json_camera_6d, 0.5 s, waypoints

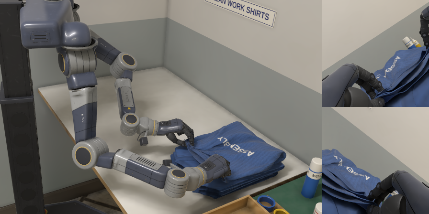R 208 225 1315, 49 46 74, 61 -79 8, 1, tips 17 38 124, 26 54 126, 7 55 127, -10 43 56, -22 42 51. L 106 137 1465, 64 64 42, -76 60 25, 2, tips 18 -38 124, 27 -56 125, 6 -54 125, -10 -43 56, -22 -42 51. Base. Camera 1692, 7 -88 -47
{"right": {"position": [0.208, 0.225, 1.315], "rotation": [-0.619, -0.412, 0.669, 0.612, -0.787, 0.082], "gripper": 0.001, "thumb": [0.017, 0.038, 0.124], "index": [0.026, 0.054, 0.126], "middle": [0.007, 0.055, 0.127], "ring": [-0.010, 0.043, 0.056], "little": [-0.022, 0.042, 0.051]}, "left": {"position": [0.106, 0.137, 1.465], "rotation": [0.092, 0.478, -0.874, -0.764, 0.597, 0.246], "gripper": 0.002, "thumb": [0.018, -0.038, 0.124], "index": [0.027, -0.056, 0.125], "middle": [0.006, -0.054, 0.125], "ring": [-0.010, -0.043, 0.056], "little": [-0.022, -0.042, 0.051]}, "base": [0.000, 0.000, 0.000]}

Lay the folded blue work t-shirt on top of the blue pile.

{"right": {"position": [0.207, 0.226, 1.315], "rotation": [-0.620, -0.412, 0.668, 0.612, -0.786, 0.083], "gripper": 0.000, "thumb": [0.017, 0.052, 0.117], "index": [0.023, 0.051, 0.123], "middle": [0.006, 0.051, 0.121], "ring": [-0.010, 0.043, 0.059], "little": [-0.021, 0.040, 0.053]}, "left": {"position": [0.105, 0.138, 1.465], "rotation": [0.090, 0.478, -0.874, -0.765, 0.595, 0.247], "gripper": 0.000, "thumb": [0.018, -0.053, 0.117], "index": [0.022, -0.052, 0.122], "middle": [0.006, -0.053, 0.122], "ring": [-0.010, -0.042, 0.060], "little": [-0.021, -0.041, 0.054]}, "base": [0.000, 0.000, 0.000]}
